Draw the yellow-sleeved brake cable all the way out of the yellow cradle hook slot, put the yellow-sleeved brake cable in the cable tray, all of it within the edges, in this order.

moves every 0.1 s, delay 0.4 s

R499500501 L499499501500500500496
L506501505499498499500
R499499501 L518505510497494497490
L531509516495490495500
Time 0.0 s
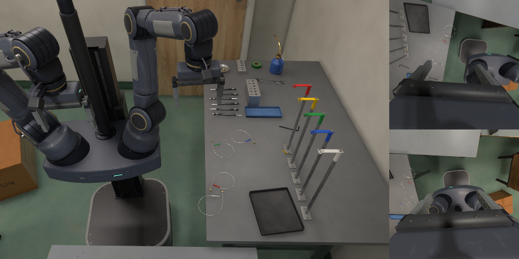C545 R415630381500600500401500489110e348597413 L500630406500600500401500489110e456595466

L540511521494487493494
L544511523493486492500
L545512524493485491493
L544512522493484491500e494499495
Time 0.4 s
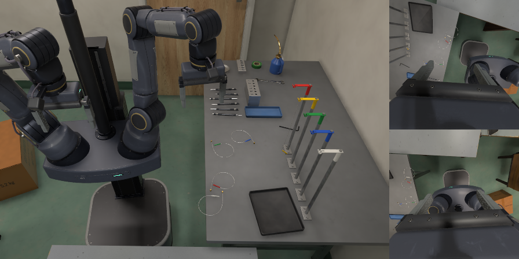C545 R415630381500600500401500489110e348597413 L505631408503600497401502483100e455595466

L543512521493484491494e496499493
L541511520493484491500
L540511520493484491493
L538511518493484491500
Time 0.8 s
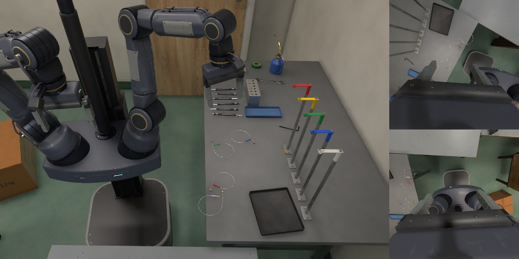C545 R415630382500600500401500489110e348597413 L526637418516598489409511460087e451595466

L537511517493484491494
L534510515492485491500
L532509514492485491494
L530509514493484491500
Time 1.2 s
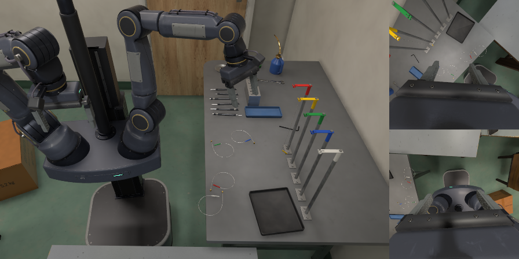C545 R415630381500600500401500489110e348597413 L541642425529594485420515442074e451595464

L529509512493484492493
L528509512493484491500
L526509511493485491494
L524508510493485491500
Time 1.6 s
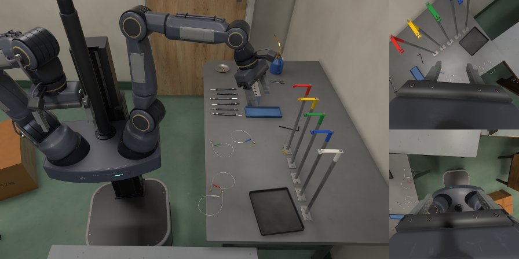C545 R415630382499600500401500489110e348597413 L557647432545587483440516422062e454594461

L522508509492485492494
L520507507492485492500
L518508506493485491493
L517507506493484491500
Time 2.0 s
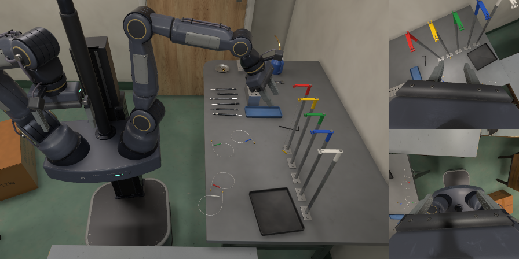C545 R415630382499600500401499489110e348597413 L569651436559580486461514409049e457594458

L515507506493484491497
L513506504494486493500
L509504502495489494500
L504501501497494496500
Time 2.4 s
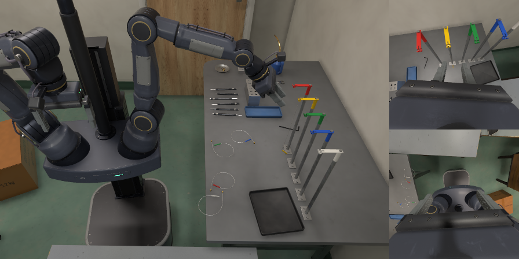C545 R415630381499600500401499489110e348597413 L577654439570571493483507402036e460594455

L500500501
hold
L499499501
hold
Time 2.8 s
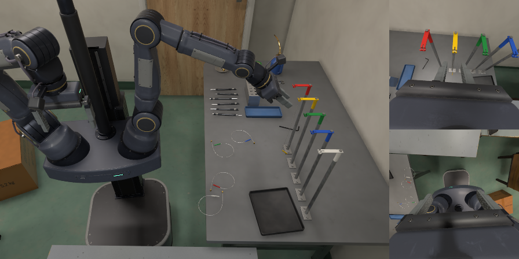C545 R415630381499600500401499489110e348597413 L581656440576564499499501400033e463594451

hold
hold
L498498502
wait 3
L507505500499499500493
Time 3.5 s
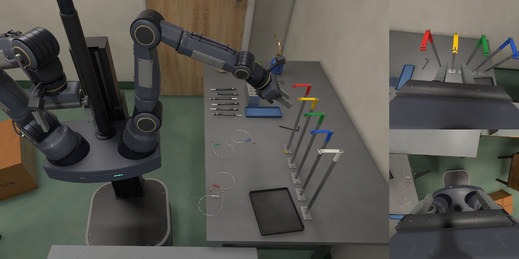C545 R415630381499600500401499489110e348597413 L581656440577564499499501400033e463594451

L515512500499499500486
L519516501500500500500
L517515501500500500482
L514511501
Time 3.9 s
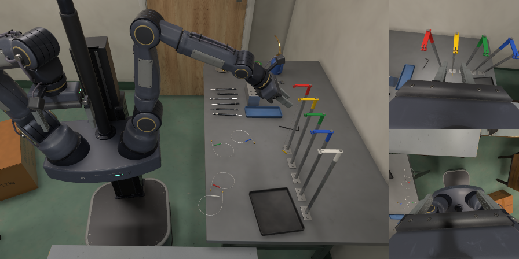C545 R415630381500600500401500489110e348597413 L582657440577564500499500400033e464594451

L509507501
L504503500
hold
hold
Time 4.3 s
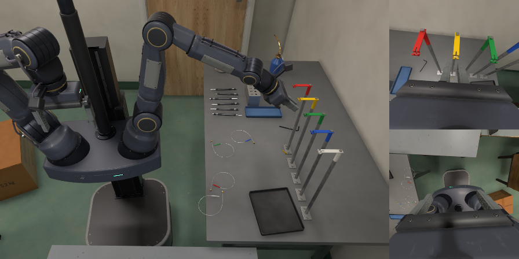C545 R415630381499600500401499489110e348597413 L589663440576565500500500400015e471595451

L498498501500500500485
L499499501
hold
hold
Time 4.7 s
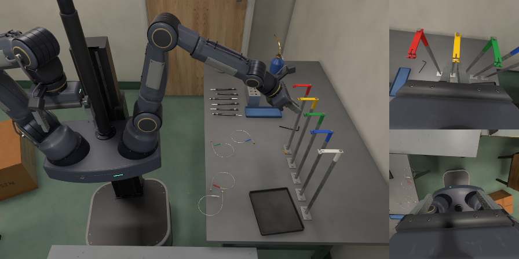C545 R415630381499600500401499489110e348597413 L591664440577564500500500400015e475596451

L498498501
L498495501
L499492501
L499491500
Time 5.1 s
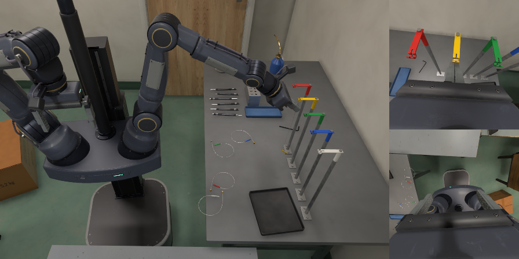C545 R415630381499600500401499489110e348597413 L591665440576565500500500400000e475596451

L498493501
L496496501
L493498501
L489499501
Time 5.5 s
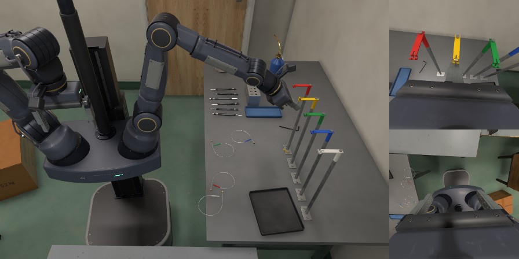C545 R415630381499600500401499489110e348597413 L591662440576564500500500400000e474596451

L486499501
L485499501
L485499501
L485499501
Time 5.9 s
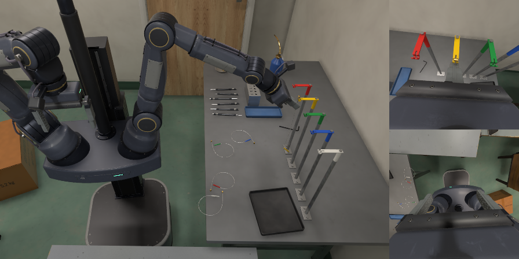C545 R415630381499600500401499489110e348597413 L590662440576565500500500400000e473596451

L485499501
L487499500e489498496
L490499500
L494499501
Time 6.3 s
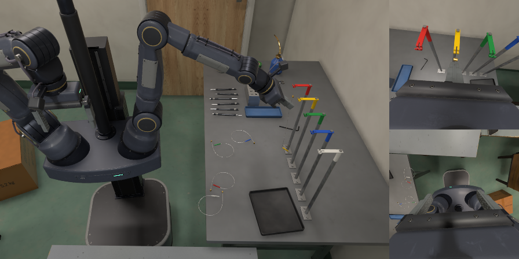C545 R415630381499600500401499489110e348597413 L584661440577564500500500400000e468595451

hold
hold
hold
hold
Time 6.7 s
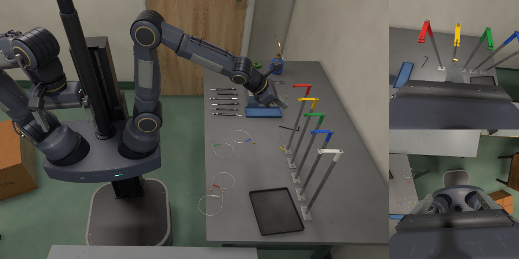C545 R415630381499600500401499489110e348597413 L579662440576564500500500400000e463594450

hold
hold
hold
hold
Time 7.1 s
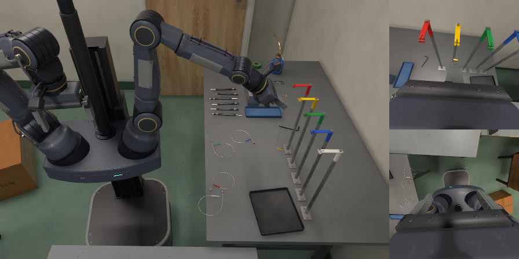C545 R415630381499600500401499489110e348597413 L579661440576565500500500400000e463594450

hold
L499499496
L499499491500500499500
L500499486
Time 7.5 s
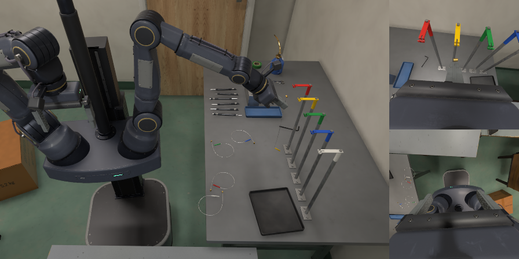C545 R415630381499600500401499489110e348597413 L579661440576565500500500400000e463594450

L500499482500499500500
L500499476
L500499471500498500500
L500499465
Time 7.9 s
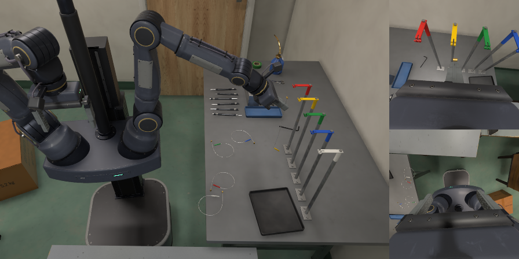C545 R415630381499600500401499489110e348597413 L579662438577564500500500400000e463594449

L500499460500498500500
L500500455500498500500
L501500450500497500500
L501499449
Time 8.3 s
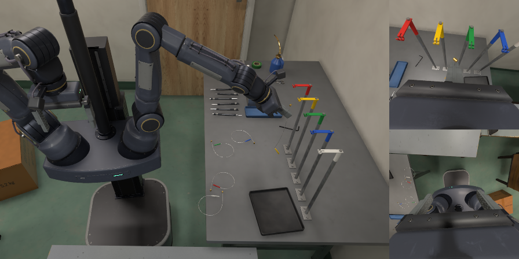C545 R415630381499600500401499489110e348597413 L580662425577564502502500400000e466594446

L501498448499498499500
L501502452499498499500
L501509457500497499500
L500519462
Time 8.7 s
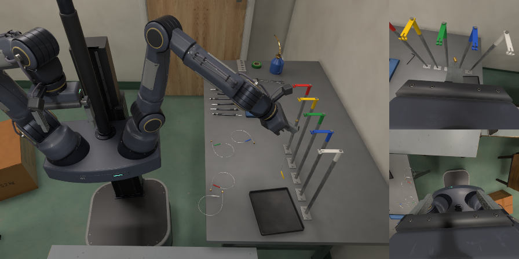C545 R415630381500600500401500489110e348597413 L580662407576565505505501400000e474596448

L499526467500499500500
L497533476500499501500
L492538483499499503500
L484541495499499508500
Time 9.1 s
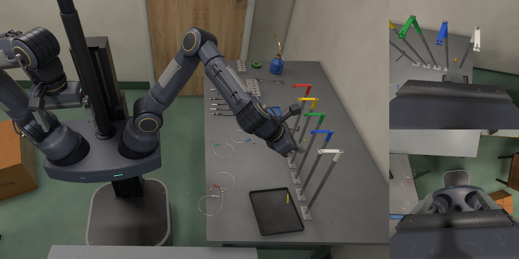C545 R415630382500600500401500489110e348597413 L581664388576564507509500400000e501608454

L476542505498499514500e510510504
L477542513498500517500e508508512
L481542518498500517500e507509515
L487541518498500517500e509512514
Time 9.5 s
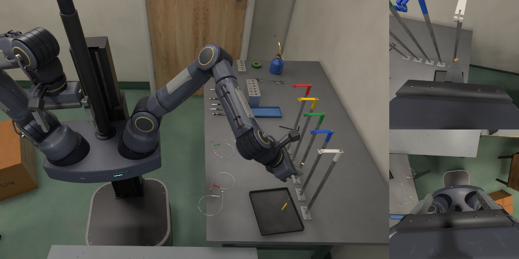C545 R415630381499600500401499489110e348597413 L578682378573568508511500401000e515620446

L492541517498500517500e512516514
L497541516497500517500e515520513
L501543516497500517500e518526513
L505542515498500517500e519531511
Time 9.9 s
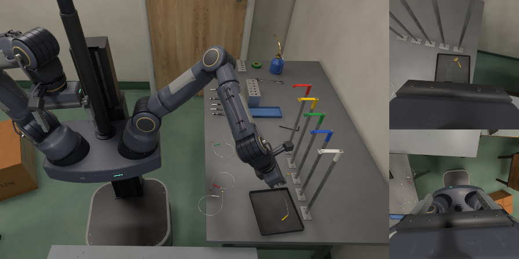C545 R415630381499600500401499489110e348597413 L571700384554584506511500401000e518624451

L508541514498500517500e520535508
L510541513498500517500e520539506
L510539510498500516500e518541503
L508535508498500514500e515538500
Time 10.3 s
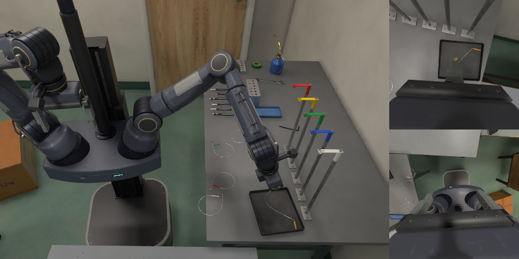C545 R415630381499600500401499489110e348597413 L571717390532595503511500401000e525634456

L506528505498500511500e511531498
L503518503499500508500e507522498
L501512501500500505500
L500506501500500503500
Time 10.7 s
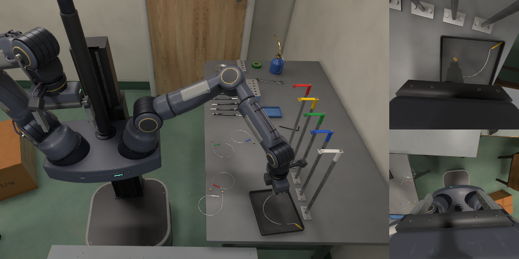C545 R415630381500600500401500489110e348597413 L575732394511599501511500401000e531646458

hold
hold
L499499501
L499499501500500499522
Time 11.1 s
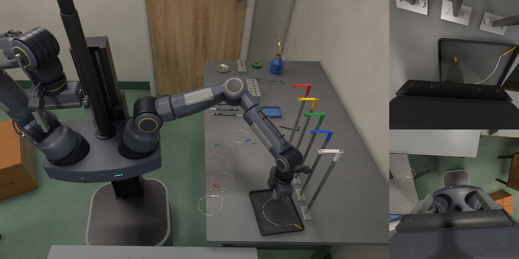C545 R415630381499600500401499489110e348597413 L577740395500600500511500401000e535657457

hold
hold
hold
hold
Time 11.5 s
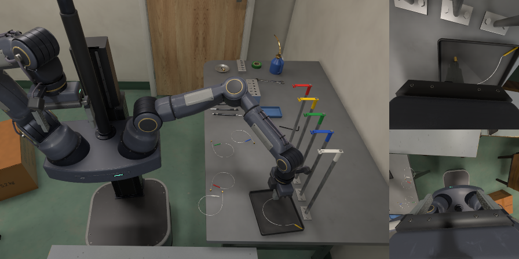C545 R415630381499600500401499489110e348597413 L577741395500600500511500401000e535657457

hold
hold
L499492501500500498500
L499481501500500494518
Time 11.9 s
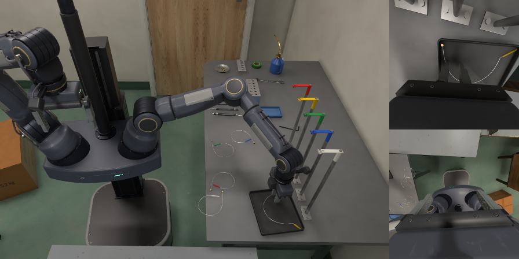C545 R415630381499600500401499489110e348597413 L577741395500600500511500401022e534657457

L494468501501500489500
L487459501502500485540e483458508
L478455501502500483540e477451508
L470459502502500484538e473451506
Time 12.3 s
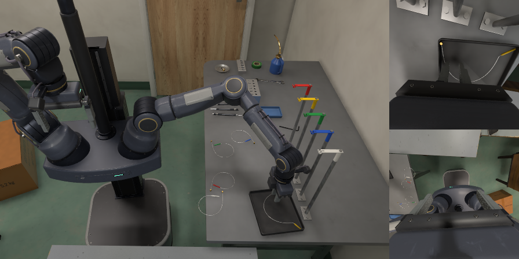C545 R415630381499600500401499489110e348597413 L577739395502600500511500401022e534656457

L470469502501500488500
L476479501501500491500
L485489501501500495500
hold
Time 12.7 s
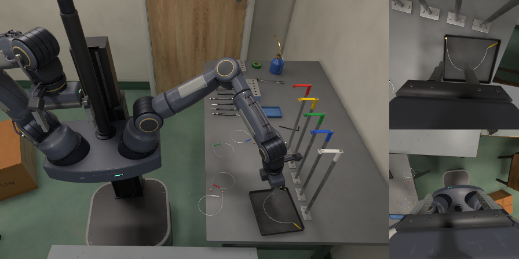C545 R415630381499600500401499489110e348597413 L569721396526596503511500401062e524634461

hold
hold
hold
hold
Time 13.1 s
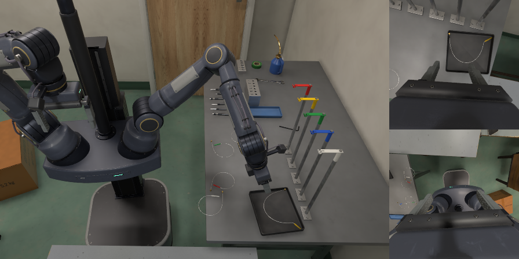C545 R415630381499600500401499489110e348597413 L562715396535594504511500401071e519626460

hold
hold
hold
hold
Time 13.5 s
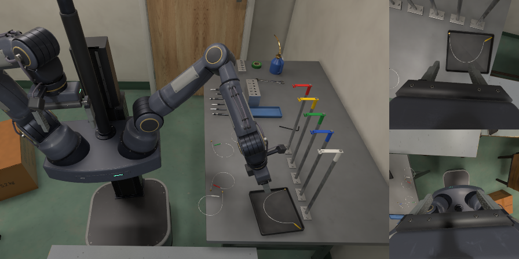C545 R415630381499600500401499489110e348597413 L562715396535594504511500401071e519625460

hold
hold
hold
hold
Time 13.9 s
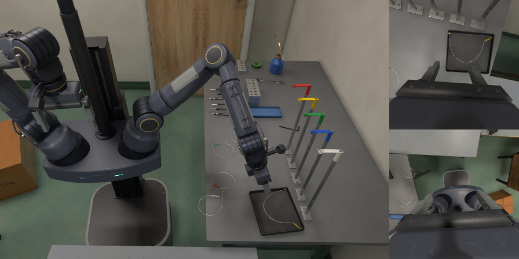C545 R415630381499600500401499489110e348597413 L562715396535594504511500401071e519625460

done
